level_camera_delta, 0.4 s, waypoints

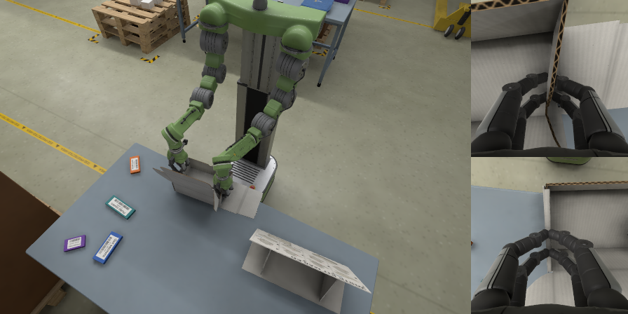R -250 1060 703, -1 100 -4, 93 0 -36, 0, tips 19 -7 146, 18 4 146, -18 5 147, -18 -7 147. L -34 1139 620, 1 100 0, 87 -1 -48, 0, tips 18 5 146, 18 -8 146, -18 -5 145, -18 9 146. Base. Camera 1959, 2 80 59, 100 -2 0

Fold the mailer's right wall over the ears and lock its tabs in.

R500510502501500500500t500510496i500484493m500483493r500516493 L500502500500500500500t500486493i501520490m501519490r501475486 B500500500
